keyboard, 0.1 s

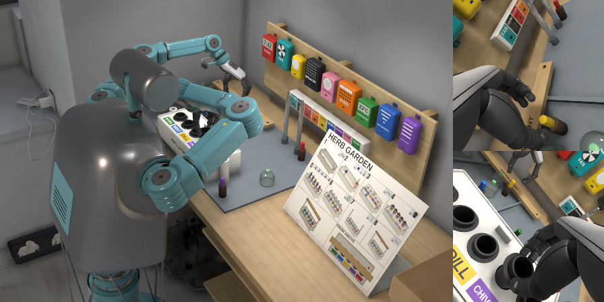R -61 1048 1660, 2 100 2, 70 -3 71, 34, tips 15 20 124, 23 69 126, 6 70 125. L 48 1082 1974, 0 100 0, -97 0 26, 48, tips 15 -16 124, 24 -78 125, 7 -79 125. Base. Camera 1193, 1 57 82, 100 -1 0

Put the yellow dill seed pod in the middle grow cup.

R> f10 x15 L> f1 x8 thumb 0 -2 0 index 0 1 0 middle 0 1 0
